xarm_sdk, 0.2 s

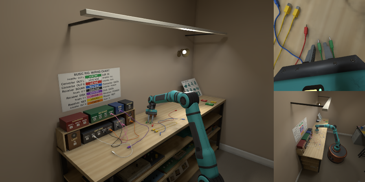R 715 -280 21, -16 50 -85, 95 31 0, 27. Camera -100 1122 733, 55 -80 -24, -82 -57 -1
arm.set_servo_cartesian([715.0, -280.0, 20.8, -179.9, -31.9, 107.7])
arm.set_gripper_position(208)

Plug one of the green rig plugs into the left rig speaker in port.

arm.set_servo_cartesian([714.8, -280.0, 15.7, -179.9, -31.8, 107.7])
arm.set_gripper_position(212)
